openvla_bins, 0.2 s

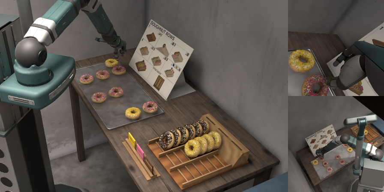R -135 -225 2105, -3 74 67, 53 -55 64, 20, tips 14 22 124, 16 71 125, 6 43 74. Base. Camera 1903, 1 -82 -57

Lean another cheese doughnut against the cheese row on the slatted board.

113 110 155 121 116 113 54 128 128 128 128 128 128 128 128 128 128 128 128
